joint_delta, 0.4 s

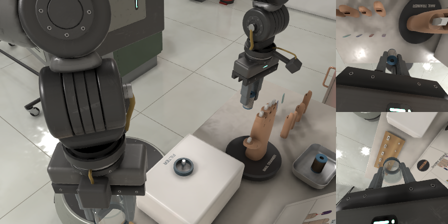R joints 129 29 -132 99 -65 30 -163, 544 -291 970, 0 0 -100, 69 72 -1, 46. L joints 110 26 -113 121 -69 9 -3, 451 182 866, 0 0 -100, -9 -100 0, 25. Torso joints 630. Camera 782 -390 1375, -56 50 -66, 67 74 -1

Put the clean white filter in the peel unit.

R500501500500500500500490 L514365554397483568546491
